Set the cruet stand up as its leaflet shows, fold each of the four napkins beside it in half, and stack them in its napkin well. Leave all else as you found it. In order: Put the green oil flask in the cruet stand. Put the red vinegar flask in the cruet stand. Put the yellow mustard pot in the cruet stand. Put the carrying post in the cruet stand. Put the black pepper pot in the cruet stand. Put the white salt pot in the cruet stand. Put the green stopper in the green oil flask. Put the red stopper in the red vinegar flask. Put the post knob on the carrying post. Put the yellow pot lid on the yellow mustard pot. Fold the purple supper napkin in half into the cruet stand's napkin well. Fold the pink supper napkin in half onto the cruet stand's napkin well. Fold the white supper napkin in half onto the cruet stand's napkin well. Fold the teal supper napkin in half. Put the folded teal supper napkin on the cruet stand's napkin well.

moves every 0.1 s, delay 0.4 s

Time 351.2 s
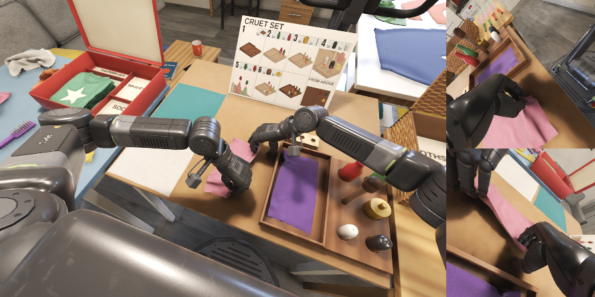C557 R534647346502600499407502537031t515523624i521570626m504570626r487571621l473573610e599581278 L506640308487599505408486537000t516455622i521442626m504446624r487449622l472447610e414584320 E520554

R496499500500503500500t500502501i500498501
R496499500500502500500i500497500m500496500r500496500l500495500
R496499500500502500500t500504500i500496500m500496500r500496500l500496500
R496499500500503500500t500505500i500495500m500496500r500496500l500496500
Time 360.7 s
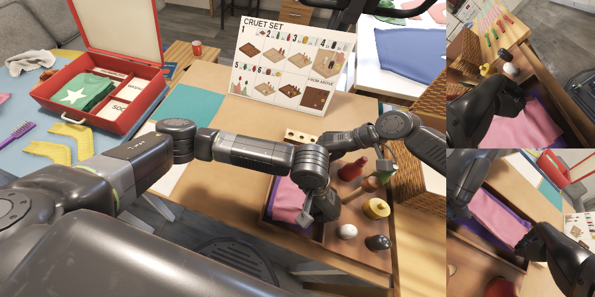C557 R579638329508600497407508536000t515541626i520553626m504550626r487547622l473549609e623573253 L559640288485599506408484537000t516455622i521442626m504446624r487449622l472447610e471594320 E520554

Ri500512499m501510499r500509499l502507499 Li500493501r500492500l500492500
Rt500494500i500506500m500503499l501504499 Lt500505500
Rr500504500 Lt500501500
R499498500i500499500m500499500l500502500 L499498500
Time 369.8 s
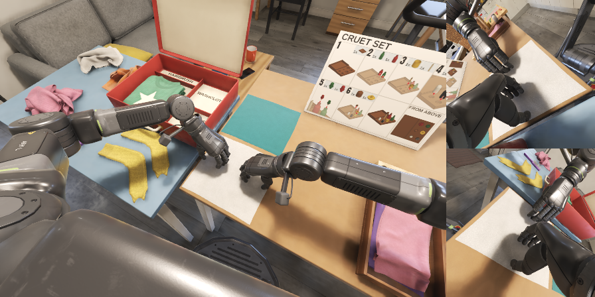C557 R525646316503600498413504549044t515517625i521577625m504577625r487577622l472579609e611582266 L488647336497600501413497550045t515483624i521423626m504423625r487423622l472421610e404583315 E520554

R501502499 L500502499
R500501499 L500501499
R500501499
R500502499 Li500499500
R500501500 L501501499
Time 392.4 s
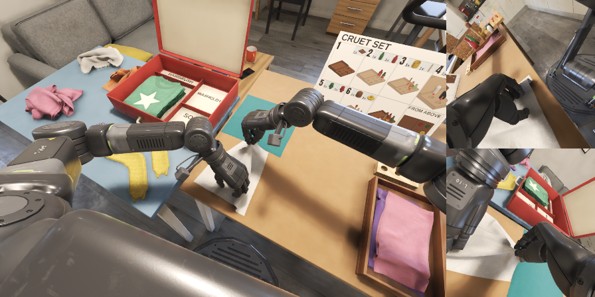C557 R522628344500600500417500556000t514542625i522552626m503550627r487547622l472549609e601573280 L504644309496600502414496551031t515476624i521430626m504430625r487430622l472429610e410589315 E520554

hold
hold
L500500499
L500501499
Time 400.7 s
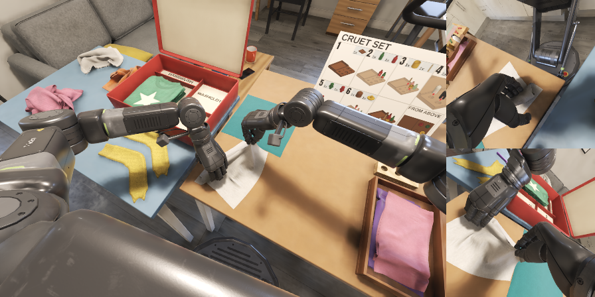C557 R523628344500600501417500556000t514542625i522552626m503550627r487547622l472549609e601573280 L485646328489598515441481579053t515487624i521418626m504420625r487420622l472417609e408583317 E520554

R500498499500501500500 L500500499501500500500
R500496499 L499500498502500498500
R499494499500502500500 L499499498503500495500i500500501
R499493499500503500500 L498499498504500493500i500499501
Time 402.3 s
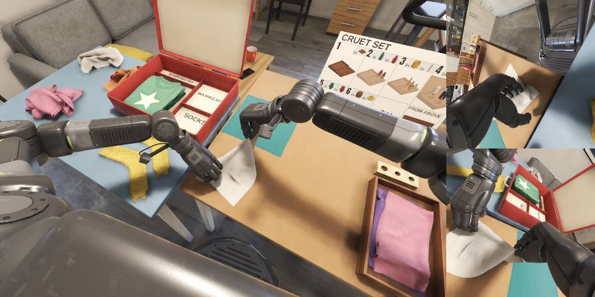C557 R520621345500600501426500568000t514542625i522552626m503550627r487547622l472549609e601570282 L484646328519592533436486576052t515487624i521421625m504420625r487419622l472417609e393579306 E520554

hold
hold
hold
hold
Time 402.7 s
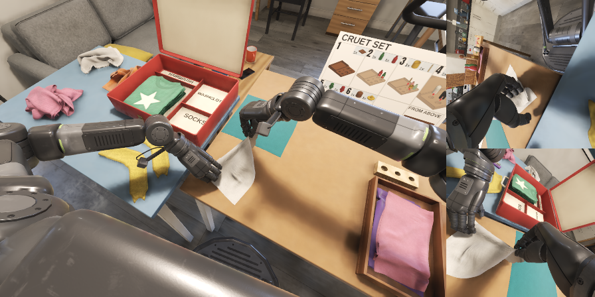C557 R520619345500600500428500570000t514542625i522552626m503550627r487547622l472549609e601569282 L484646328525590537435487575052t515487624i521420625m504420625r487419622l472417609e390578303 E520554

Li500497501
hold
hold
hold
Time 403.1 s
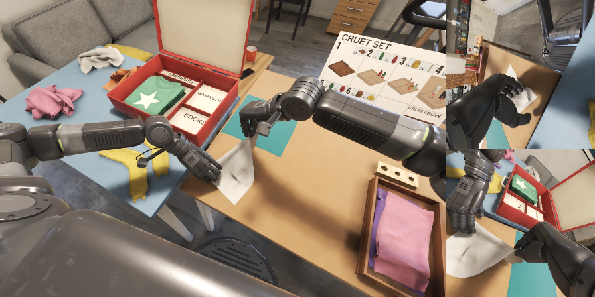C557 R520619345500600500428500570000t514542625i522552626m503550627r487547622l472549609e601569282 L484646328525590537435487575052t515487624i521420625m504420625r487419622l472417609e390578303 E520554

hold
hold
hold
hold
R501500499 L501498499
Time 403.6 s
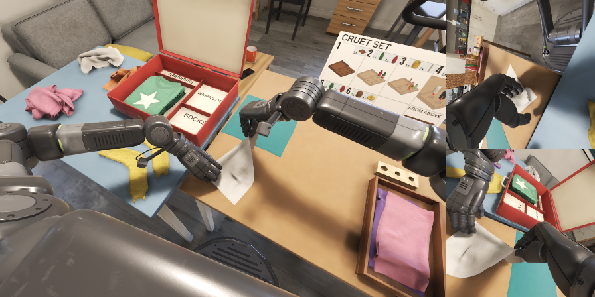C557 R520619345500600500428500570000t514542625i522552626m503550627r487547622l472549609e601569282 L484646328525590537435487575052t515487624i521420626m504420625r487419622l472417609e390578304 E520554

R501501499 L501496499i501496499
R501503499 L501494499i501498499
R500504499 L502493499t500498500i500501499m500502500r500502500l500502500
R500504499 L504493499498500502500t500497500i500501500m500501500r500504500l500505500
R501504500 L506494498495500504500t501492499i499504500m500502500r500504500
R501504500 L508496498493500505500t500497500i500505500m500503500r500502500l500502500
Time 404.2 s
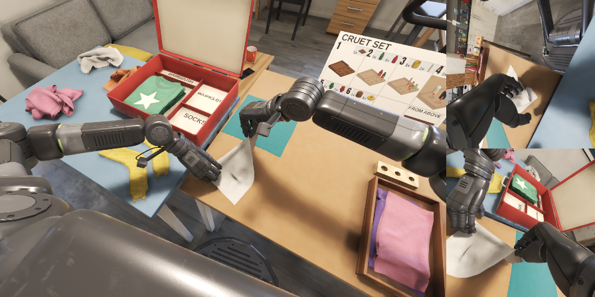C557 R520619345500600500428500570000t514542625i522552626m503550627r487547622l472549609e601569282 L484645327525590537435487575054t515487624i521417625m504420625r487419622l472417609e390578303 E520554

R501504500 L509498497492500505500t500497500i500505500m500504500r500503500l500502500
R501504501 L509499497493500505500i500505500r500502500
R501504501 L509499497493500505500t500498500i500501500m501500500r500503500l500503500
R501504500 L509498497493500505500t500491499i500504500m500501500
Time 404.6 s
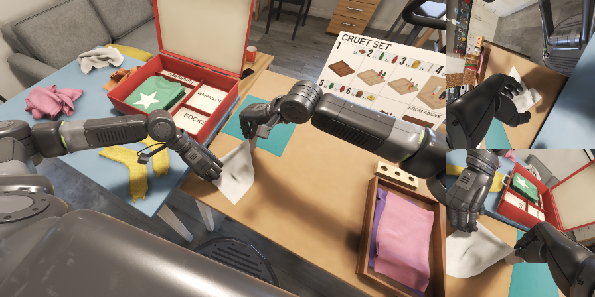C557 R520622345500600500428500570000t514542625i522552626m503550627r487547622l472549609e601570282 L485643327521592532436488576047t515482624i521419625m504422625r487423622l472422609e392578305 E520554

R501504499 L508498497494500505500t500498500m500502500
R501503499 L506498498496500504500t500495500i500504500
R501501500 L505499498497500502500t500503500i500501500
R501500500 L503499498498500501500t500502500
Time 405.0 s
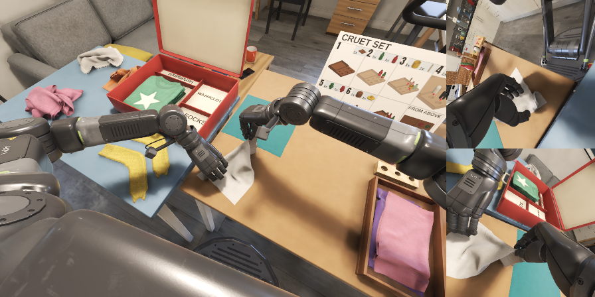C557 R520624346500600500428500570000t514542625i522552626m503550627r487547622l472549609e600571281 L489643326515596522436492577041t515480624i521424625m504424625r487426622l472424609e397581309 E520554

hold
hold
hold
hold
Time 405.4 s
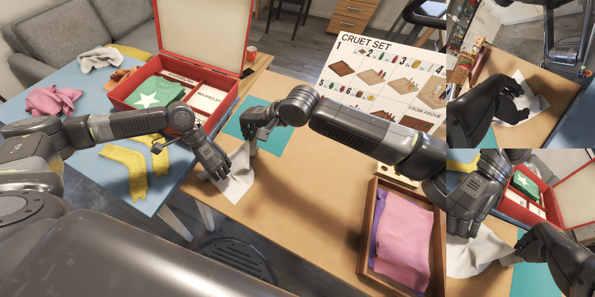C557 R521625346500600500428500570000t514542625i522552626m503550627r487547622l472549609e600572281 L491643325510598516437494577035t515477624i521428625m504427625r487426622l472425609e402583312 E520554

L500500500
L501502500499500499500
L501504500
L502506499498500498500
L502506499498500498500
L502506500498501498500
L502504500
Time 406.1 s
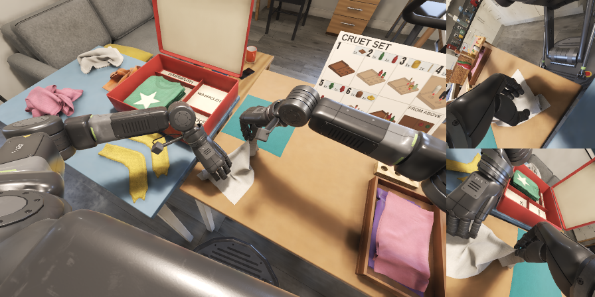C557 R521625346500600500428500570000t514542625i522552626m503550627r487547622l472549609e600572281 L491644325510598515437495577037t515479624i521427625m504427625r487426622l472425609e402583313 E520554

L501503499499500499500
hold
hold
hold
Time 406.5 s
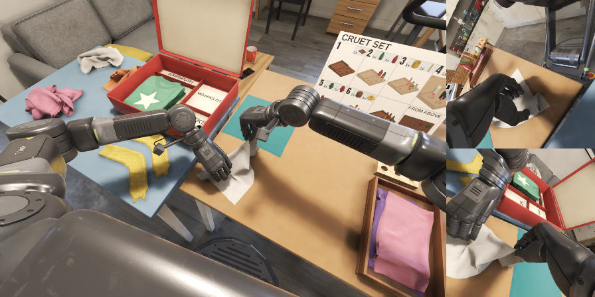C557 R521625346500600500428500570000t514542625i522552626m503550627r487547622l472549609e600572281 L491647325513598512437499578037t515479624i521427625m504427625r487426622l472425609e403585312 E520554

hold
Li500500501
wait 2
Li500499500
hold
L500500500498500499500
L500501500497500497500
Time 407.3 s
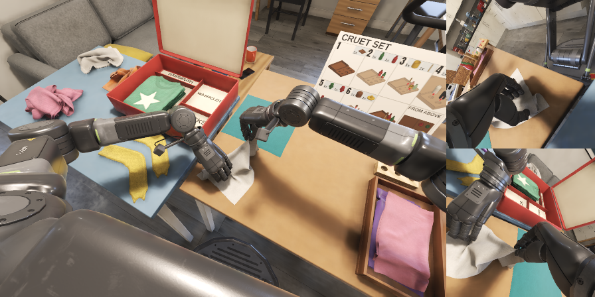C557 R521625346500600500428500570000t514542625i522552626m503550627r487547622l472549609e600572281 L491648325514598511437500578036t515479624i521428626m504427625r487426622l472425609e403586312 E520554

L501500500497500498500i501499500
Lt500501501
hold
Li500501500
hold
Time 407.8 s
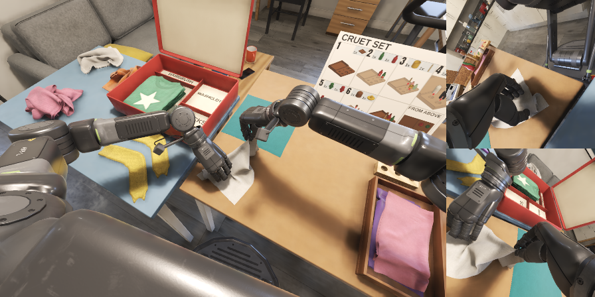C557 R521625346500600500428500570000t514542625i522552626m503550627r487547622l472549609e600572281 L491648325516598509437503577037t515478624i521427625m504427625r487426622l472425609e403586312 E520554

hold
L501501499501500500500t499502500
L501502498502500501500
L501501498502500502500
hold
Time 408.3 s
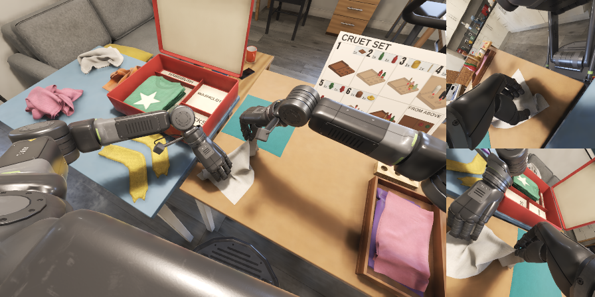C557 R521625346500600500428500570000t514542625i522552626m503550627r487547622l472549609e600572281 L491647326516598508437504577037t515479625i521427625m504427625r487426622l472425609e403586312 E520554

hold
hold
Lt500497500i499502500r500504500l500504500
L501501499t501489498i499506499m500502500r500506500l500506500
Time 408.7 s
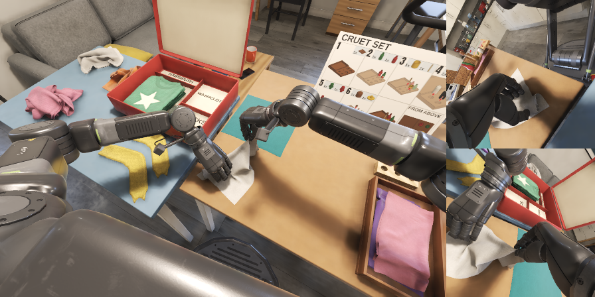C557 R521625346500600500428500570000t514542625i522552626m503550627r487547622l472549609e600572281 L492648325514598510437501578037t515479624i521428625m504427625r487426622l472425609e403586312 E520554

L502501498t501482496i499510498m500504499
L502500497t502480495i500511498m500506499r500504500l500503500
L502500498t501486496i500510498m500506499r500503500l500503500
L502500498t501492498i500506499m500505500r500504500l500504500
L502500497t500498500m500504500r500505500l500505500
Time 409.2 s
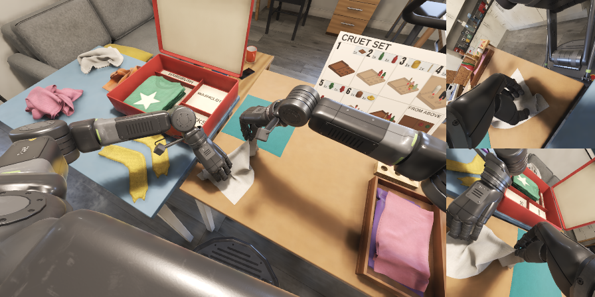C557 R521625346500600500428500570000t514542625i522552626m503550627r487547622l472549609e600572281 L492648325514598510437502578031t515474624i521430625m504428625r487431622l472429609e403586312 E520554

L502500497t500502502i500501500l500504500
L502501497t500501501i500502500m500502500r500504500l500504500
L502501497m500502500
Lt500496499i500502500m500503500r500503500l500502500
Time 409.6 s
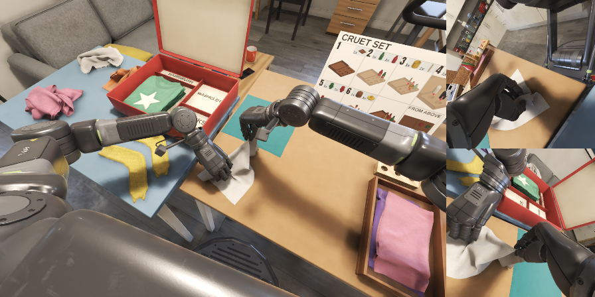C557 R521625346500600500428500570000t514542625i522552626m503550627r487547622l472549609e600572281 L492648324514599510437502578005t517457619i521440623m504434624r487435622l472433609e404586312 E520554

L502500497t500493498i500503500m500503499l500502500
L502500497t501491497i500504499m500503499r500502500
L503501496m500503499l500502500
Lt501491497i500504499r500502500
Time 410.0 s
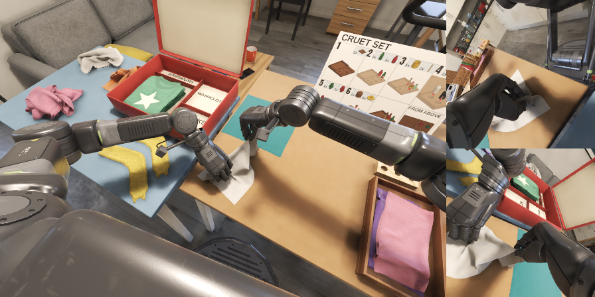C557 R521625346500600500428500570000t514542625i522552626m503550627r487547622l472549609e600572281 L493648324514598510437502578004t516459621i520444623m504437624r487440622l472438609e404587312 E520554

L502500497
Lt501490497m500502500l500501500
Li500505499r500501500l500502500
hold
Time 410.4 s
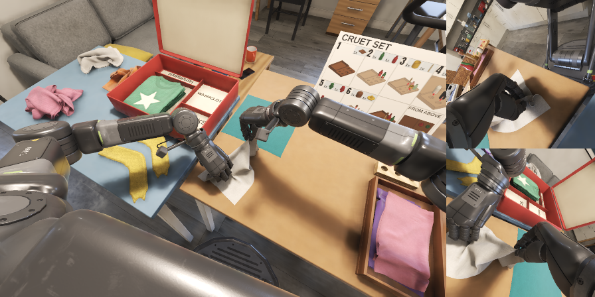C557 R521625346500600500428500570000t514542625i522552626m503550627r487547622l472549609e600572281 L493648323514598510437501577002t516459621i521444623m504440623r487442622l472440609e404587312 E520554

Lt501492497i500504499r500501500
L501501497t500494498i500503500r500502500l500501500
L501499498t501490496i499505498m500503499
Lt501488495i499506498
L501498497t501487495m500503499l500501500
L501497498
Lt501491497i500506499m500502500
Lt500496499i500503499m500501500
Lt500498500i500503499r500501500l500501500
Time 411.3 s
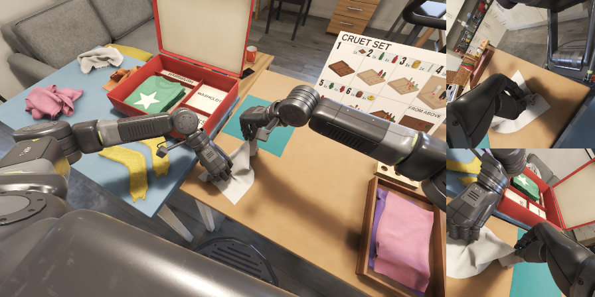C557 R521625346500600500428500570000t514542625i522552626m503550627r487547622l472549609e600572281 L493648323514599510437501578001t516459622i521444624m504442624r487445622l472443609e404587312 E520554

Lm500501500
hold
hold
Lt500497499r500501500
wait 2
